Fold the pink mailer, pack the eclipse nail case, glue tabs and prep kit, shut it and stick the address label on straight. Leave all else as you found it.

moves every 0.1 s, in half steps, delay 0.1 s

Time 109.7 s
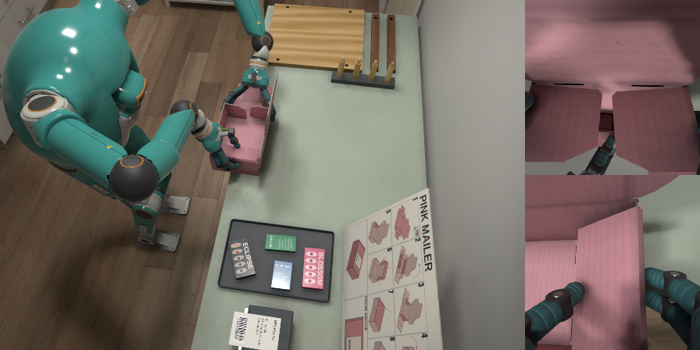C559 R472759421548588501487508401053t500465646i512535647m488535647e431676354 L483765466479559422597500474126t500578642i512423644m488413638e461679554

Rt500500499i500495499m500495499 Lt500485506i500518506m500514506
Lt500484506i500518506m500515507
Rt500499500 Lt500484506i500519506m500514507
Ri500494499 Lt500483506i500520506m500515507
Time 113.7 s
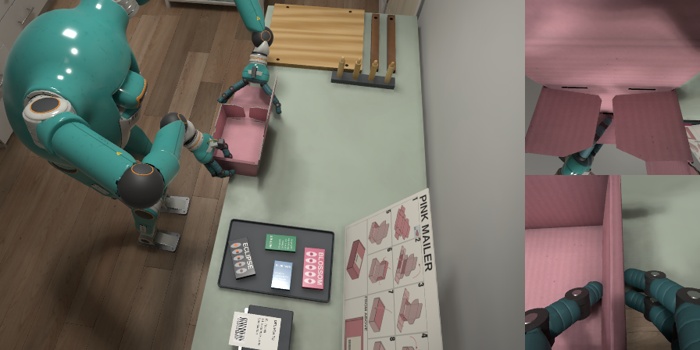C559 R467767417556583494484504401018t500483645i512518647m488518647e433683354 L484763473480559422597500475126t500597630i512403632m488397628e457676560

R500502498t500499500 L475468543509508496500i500501501m500506504e470470536
L484482523e481484522
L495496507e495494505
L500500498500502500500
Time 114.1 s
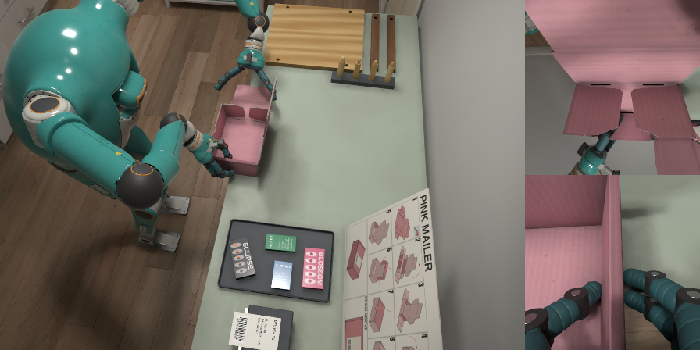C559 R467767416556583494484504401019t500482645i512518647m488518647e433683354 L480758481479563425596499472126t500597630i512403632m488403632e453672565

hold
Rt500501500
hold
R500500500
R500498500
hold
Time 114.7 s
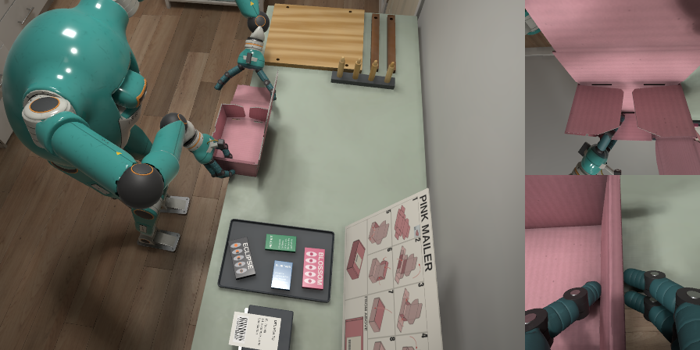C559 R467767416556583494484504401019t500481645i512518647m488518647e433683354 L480758481478563425596499471126t500597630i512403633m488403632e453672565

hold
L484476515508506497500t500499501m500502501e484480515
R500502498t500509497i500495499m500495499 L468452526515514493500t500490508i500509506m500510507e466458526
Rt500518492i500488496m500488496 L466436514523520490500t500488509i500511507m500512508e470452515
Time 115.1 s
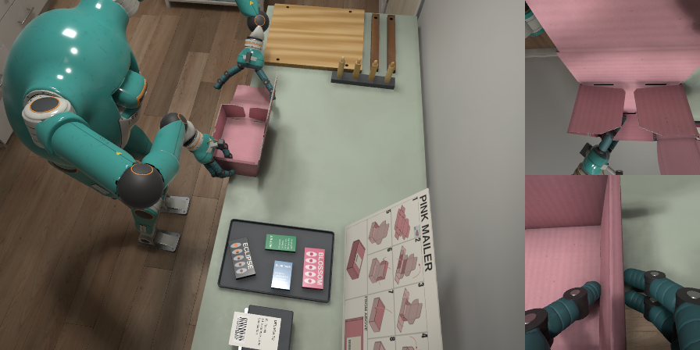C559 R467767416556583494484504401019t500481645i512518647m488518647e432683353 L478755483477566429595498468126t500596631i512404633m488404633e449667567

R500502498t500526486i500481492m500481492 L470434493527522489500t500488509i500510506m500511507e483450495
R501500496t500524486i500481492m500481492 L481436471530524489500t500488508i500509506m500511507e502450467
Rt500522487i500483493m500483493 L485446452532526486500t500489507i500513508m500513507e519446436
R500502498m500484494 L492464434530526487500t500489505i500513507m500512506
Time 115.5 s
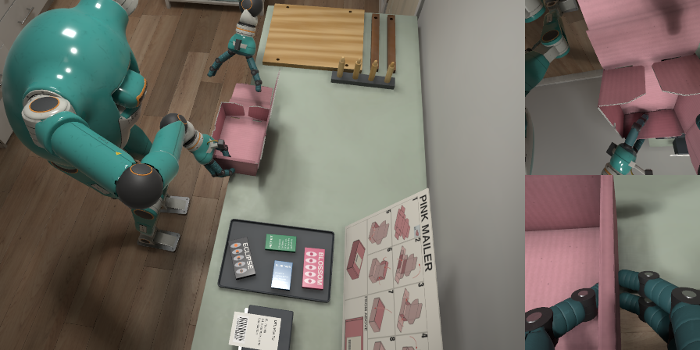C559 R467767416556583494484504401004t500491642i512511645m488511644e432683353 L472741480473581448588499452126t500581642i512416641m488418642e449656561

L501480425528522487500t500490502i500514504m500512503
L505494422527520489500i500513502m500510502
L504500420523520490500i500513500m500513500
L502504420521518490500t500499500i500510500m500510500
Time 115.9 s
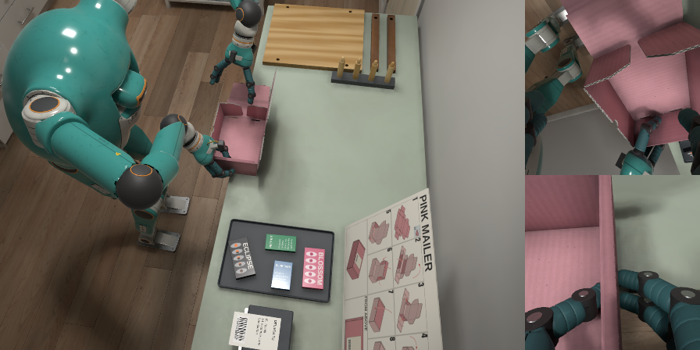C559 R467767415556583494484504401004t500491642i512511645m488511645e432683353 L472738464474592472578503438119t500569646i512434647m488433647e456649536

Rt500522487i500485494m500485494 L500506421519516491500t500495500i500504500m500504500
L498510421517514491500t500490500i500503500m500502500e505498389
L497514423515512493500t500494502i500506501m500506501e499504392
L493514426511510494500t500500499i500502500m500502500
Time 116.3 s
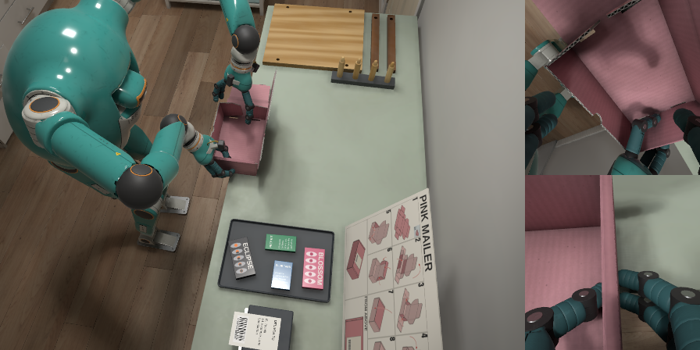C559 R467767415556583494484503401003t500491642i512511645m488512645e432683353 L472740447477597488570508429105t500562646i512441647m488440647e458648512

L491514428509508494500t500498500
Rt500522486 L489514437506506497500t500498500i500501500m500501500
L486512444t500486502i500510501m500510501
L488508455502502498500t500498500i500499500m500499500
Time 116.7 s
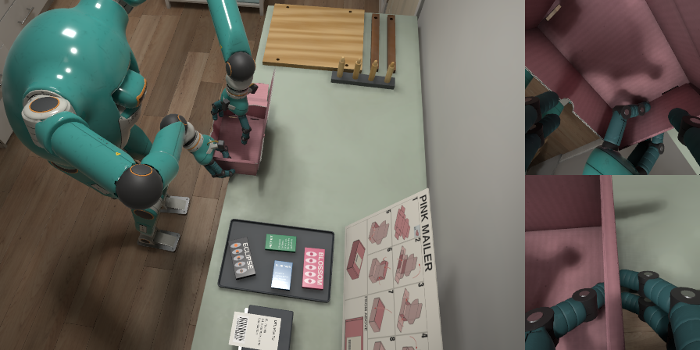C559 R467767415556583494484504401003t500491642i512511645m488512645e432683353 L470743432479598496566511426100t500560646i512444647m488443647e457653496

L492506467
L497502480t500505498
Rt500523485i500485494m500485494
hold
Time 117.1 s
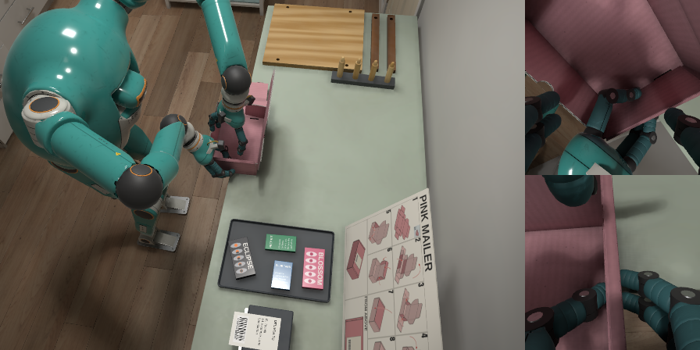C559 R467767415556583494484504401003t500491642i512511645m488512645e432683353 L468744426480598497566511426099t500559646i512443647m488443647e456654492

hold
L499520496500498500500
L499538494
L502540500
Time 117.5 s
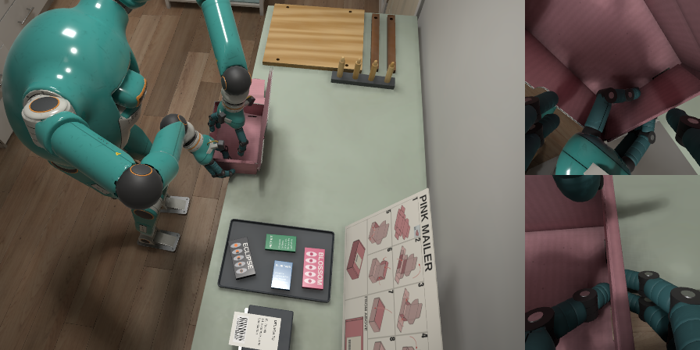C559 R467767416556583494484504401003t500492641i512512646m488512645e432683353 L468747426480598496567511426100t500559645i512442647m488442647e457656491

L503530508500498500500
L502534514
Rt500523484i500485494 L503542518
L502530510
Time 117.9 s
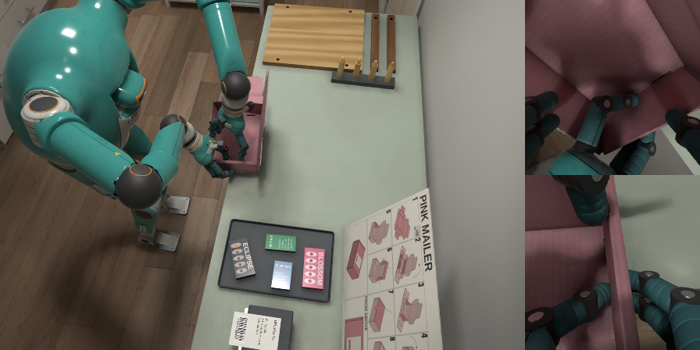C559 R467768416556583494484504401003t500493641i512512646m488513646e432683353 L468753427481598495567509426100t500559645i512442647m488442647e458659491

hold
hold
hold
L503506504
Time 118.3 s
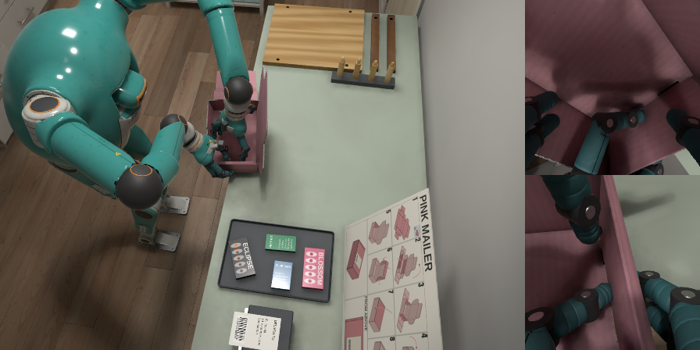C559 R467767416556583494484504401003t500494640i512513646m488513646e432683353 L468755428480598496567511427100t500559645i512442647m488442647e459660491

L503512506
L501510504
hold
hold
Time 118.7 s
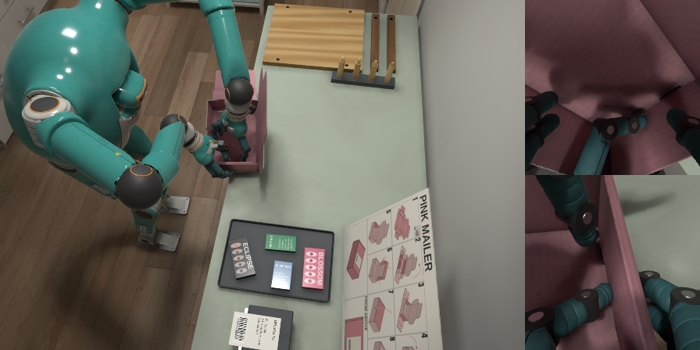C559 R467767416556583494484504401003t500494640i512513646m488513646e432683353 L469757429480598496567511427100t500559645i512442647m488442647e459661491

L501506504
L501512506
L501510504
hold
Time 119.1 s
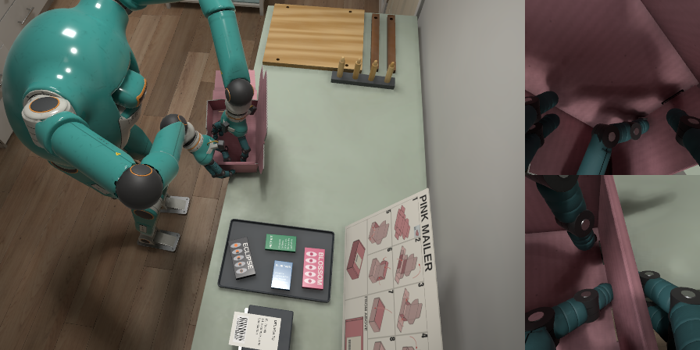C559 R467767416556583494484504401003t500494640i512513646m488513646e432683353 L469758429480598496567511427100t500559645i512442647m488442647e459661492

hold
L502480500e494484499
L504458501
L504444501
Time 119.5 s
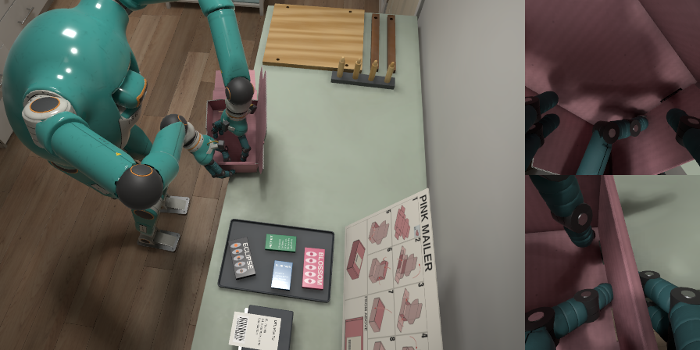C559 R467768415556583494484504401003t500494640i512513646m488513646e432683353 L469754429480598496567511427100t500559645i512442647m488442647e458658492

L502444498
L495454483
L489468470
L492484477
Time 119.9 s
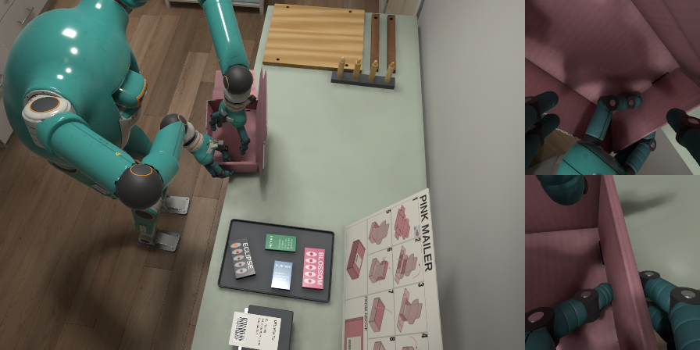C559 R467767416556583494484504401003t500494640i512513646m488513646e432683353 L469744426480598496567511427100t500559645i512442647m488442647e456654492

L497494492
hold
Rm500484494 L500500500
Rt500517489i500488496m500488496
